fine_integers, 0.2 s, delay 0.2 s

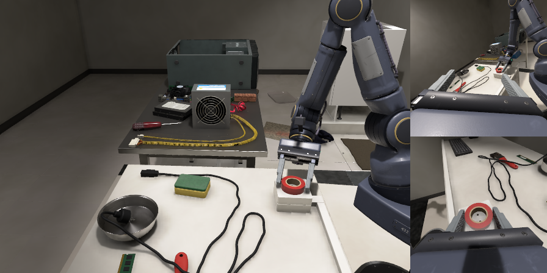R 313 -325 67, 73 40 -55, 48 -87 0, 64. L 445 62 297, -2 -100 -7, -92 5 -38, 110. Camera 937 65 567, -57 -69 -45, -77 64 -2
31251,-32490,6724,-24930,-6460,-13466,6430,44516,6233,29701,10202,-15596,14325,11000

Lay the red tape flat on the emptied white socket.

31224,-32484,6678,-24944,-6454,-13450,8480,44519,6225,29693,10194,-15598,14332,11000
